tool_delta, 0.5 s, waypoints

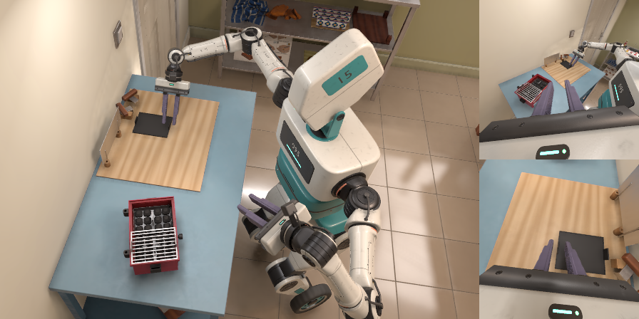R -170 1387 1212, -8 82 -56, -99 0 13, 30. L 104 990 598, -52 49 70, 69 -23 68, 30. Base. Camera 1434, 7 80 60, 100 -8 0

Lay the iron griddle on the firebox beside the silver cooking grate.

R492500512500500500470 L500500500 B500500500
